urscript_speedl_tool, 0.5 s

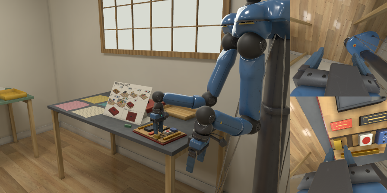R 72 591 1440, 0 100 0, 76 0 65, 33. L 201 530 930, -12 99 10, 59 -1 81, 94. Base. Camera 654, 0 25 97, 100 2 0

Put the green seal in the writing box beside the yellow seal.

speedl(in_tool([0.000, 0.000, -0.017, 0.00, 0.00, 0.00]), a=5) # right
rq_move(165) # right
speedl(in_tool([0.000, 0.000, 0.000, 0.00, 0.00, 0.00]), a=5) # left
rq_move(0) # left
set_base([0.000, -0.003, 0.006])
